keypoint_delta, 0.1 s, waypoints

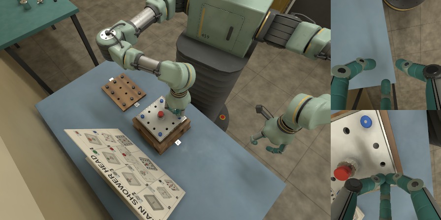R 42 684 364, 0 100 0, 100 0 -8, 0, tips 0 -9 147, 7 3 146, -7 3 147. L 354 650 219, 0 100 0, 46 0 89, 39, tips 0 27 146, 24 -14 147, -24 -14 147. Base. Camera 818, -1 88 48, 100 1 0

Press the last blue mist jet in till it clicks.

R435500570504500500496500500t500501499i500501500m500501500 L500498502498500496502500504t500499500i500500500m500499500 B500500500
